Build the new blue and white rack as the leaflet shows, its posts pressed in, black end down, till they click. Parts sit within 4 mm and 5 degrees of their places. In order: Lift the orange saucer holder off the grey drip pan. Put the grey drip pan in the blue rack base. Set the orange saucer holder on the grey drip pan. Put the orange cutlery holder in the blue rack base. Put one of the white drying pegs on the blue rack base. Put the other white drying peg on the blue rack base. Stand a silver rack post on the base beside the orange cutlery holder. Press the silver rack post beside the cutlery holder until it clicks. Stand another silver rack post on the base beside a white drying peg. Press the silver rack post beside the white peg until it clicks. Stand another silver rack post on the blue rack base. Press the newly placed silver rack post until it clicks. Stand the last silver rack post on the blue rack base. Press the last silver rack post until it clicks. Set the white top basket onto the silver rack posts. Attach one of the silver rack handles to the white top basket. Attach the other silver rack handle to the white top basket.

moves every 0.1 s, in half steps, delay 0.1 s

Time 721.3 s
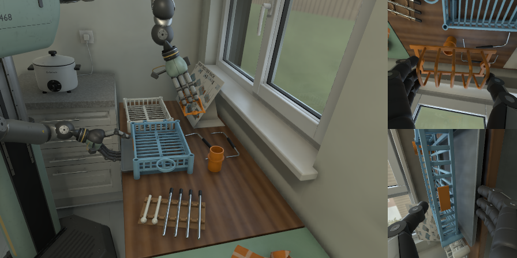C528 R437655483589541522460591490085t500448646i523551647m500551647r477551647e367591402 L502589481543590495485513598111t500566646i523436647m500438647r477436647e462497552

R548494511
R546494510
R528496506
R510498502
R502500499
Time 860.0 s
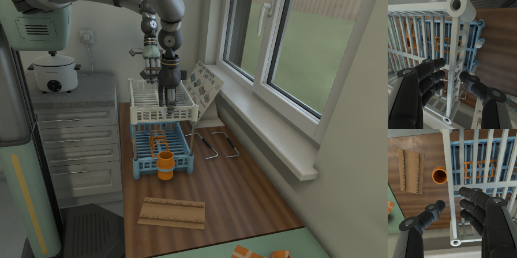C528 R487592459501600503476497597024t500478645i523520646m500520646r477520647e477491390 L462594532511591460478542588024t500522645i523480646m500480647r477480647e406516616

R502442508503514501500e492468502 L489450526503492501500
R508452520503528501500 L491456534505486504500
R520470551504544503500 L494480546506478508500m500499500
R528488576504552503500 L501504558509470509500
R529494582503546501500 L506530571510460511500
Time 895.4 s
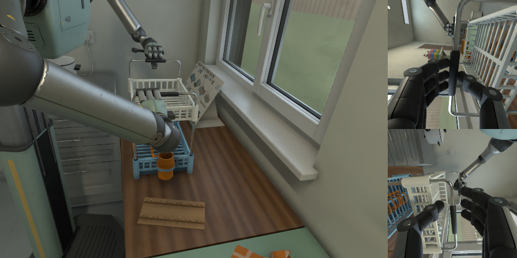C528 R470580439465501594500400501027t500477645i523522647m500522647r477522647e440525332 L464572534524505403498600505011t500516645i523488647m500488646r477488646e392503610

hold
hold
L499502498494500497500
L500506496490500494500
L498508496492500497500
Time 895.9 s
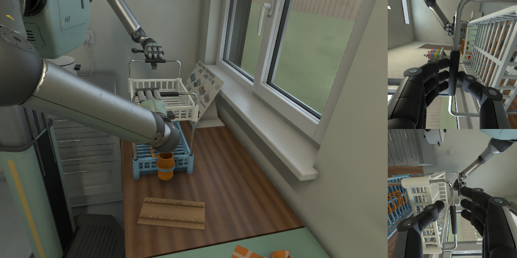C528 R470580439465501594500400501027t500477645i523522647m500522647r477522647e440525332 L464572534525504403499600503011t500516645i523488647m500488646r477488646e393504610

L497510499
L496512497
L496514497
L497518495
L501520493
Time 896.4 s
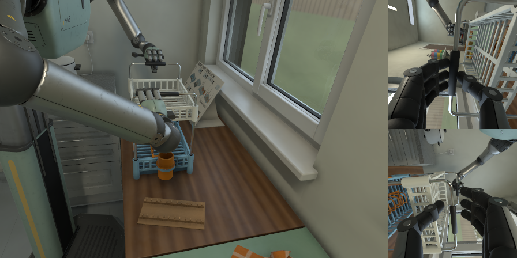C528 R470580439465501594500400501027t500477645i523522647m500522647r477522647e440525332 L464576533525500403500600500011t500516645i523488647m500488646r477488646e396508610

L501518493
L498516496
L497512499
L496508497
hold
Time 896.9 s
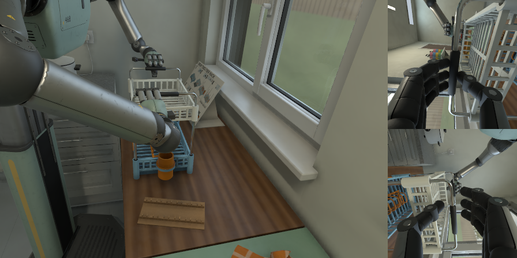C528 R470580439465501594500400501027t500477645i523522647m500522647r477522647e440525332 L465581533525500403500600500011t500516645i523488647m500488646r477488646e399511610

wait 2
Lt500494498i500504498m500503499r500503499
Lt500501500i500501500m500501500r500501500
Li500499500m500499500r500499500
Lt500501500
Lt500501500i500499500m500499500r500499500
Lt500502500
Lt500505500i500495499m500495499r500495499
Lt500507500i500491499m500492499r500492499
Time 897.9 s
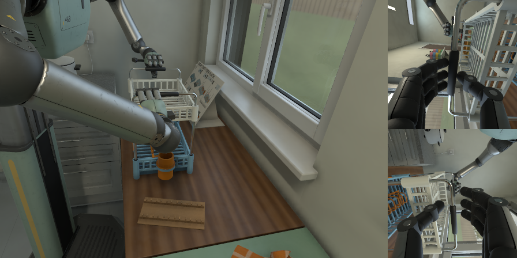C528 R470580439465501594500400501027t500477645i523522647m500522647r477522647e440525332 L464581533525500403500600500015t500517645i523485647m500485647r477485647e399511610

Lt500505500i500493499
Li500496500m500496500r500496500
hold
Lt500501500
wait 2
L492498524
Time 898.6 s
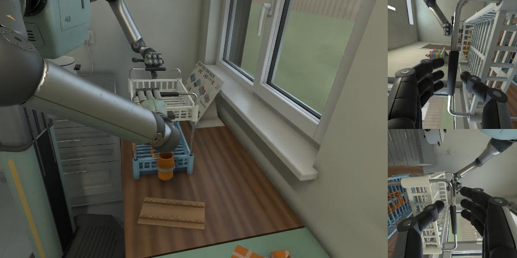C528 R470580439465501594500400501027t500477645i523522647m500522647r477522647e440525332 L464581532525500403500600500028t500523645i523478646m500478646r477478646e399511610

L484498551
L477492568
L477482573
L478476570
L480476558
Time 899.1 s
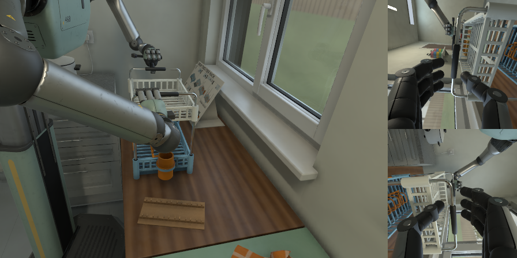C528 R470580439465501594500400501027t500477645i523522647m500522647r477522647e440525332 L461579548525500403500600500028t500524645i523478646m500478646r477478646e396508610

L488484533
hold
hold
L498498496
R497498495t500498500i500501500m500501500r500501500
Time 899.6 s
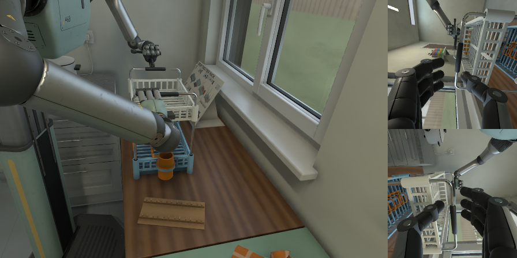C528 R470580439465501594500400501027t500477645i523522647m500522647r477522647e440525332 L459576554525500403500600500028t500524645i523478646m500478646r477478646e394507610

R502492474t500495500i500505500m500505500r500505500
R509486452t500491500i500508500m500508500r500508500
R514484436t500490500i500510500m500510500r500510500
R514484432 L498498496502500499500
R514482436
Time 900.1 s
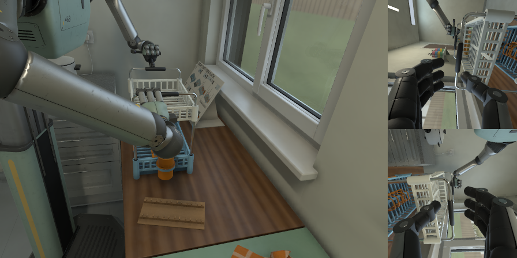C528 R472578429465501594500400501043t500469645i523530647m500530647r477530647e437522330 L459576554525500403500600500028t500524645i523478646m500478646r477478646e394507610

R513484446
R506490468
R501496488
hold
hold
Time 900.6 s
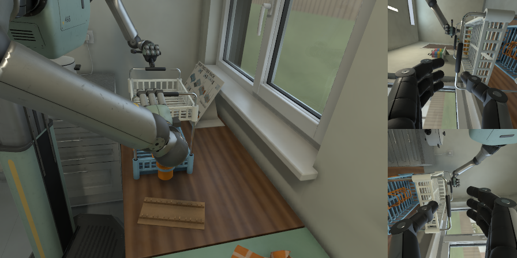C528 R475575420465501594500400501049t500466645i523533647m500533647r477533647e435519328 L459576554525500403500600500028t500524645i523478646m500478646r477478646e394506610

hold
hold
R495500498
hold
hold
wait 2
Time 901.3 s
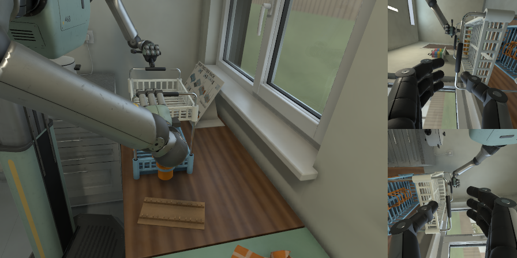C528 R474575420465501594500400501049t500466645i523533647m500533647r477533647e435519328 L459576554525500403500600500028t500524645i523478646m500478646r477478646e394506610

hold
hold
hold
hold
hold
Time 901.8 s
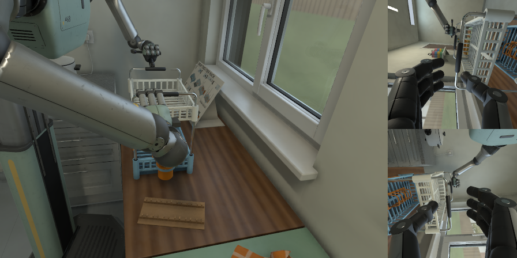C528 R474575420465501594500400501049t500466645i523533647m500533647r477533647e435519328 L459576554525500403500600500028t500524645i523478646m500478646r477478646e394506610

done
